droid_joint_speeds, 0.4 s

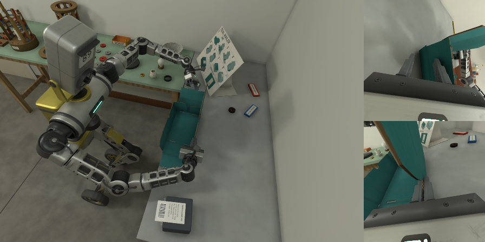R joints 55 6 -37 54 -76 70 -76, 561 69 54, -2 97 -26, 100 3 2, 2. L joints 98 81 -108 85 -29 50 -28, 509 372 90, 52 -69 -50, -29 -70 65, 45. Torso joints 266. Base. Camera 572 -483 907, -10 61 -79, 97 24 7

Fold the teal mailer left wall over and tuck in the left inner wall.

[0.01, 0.00, 0.00, -0.01, 0.00, 0.00, -0.02, 1.00, 0.21, -0.04, -0.10, 0.53, -0.69, -0.37, 1.50, 0.59, 0.000, 0.000, 0.000, 0.000]
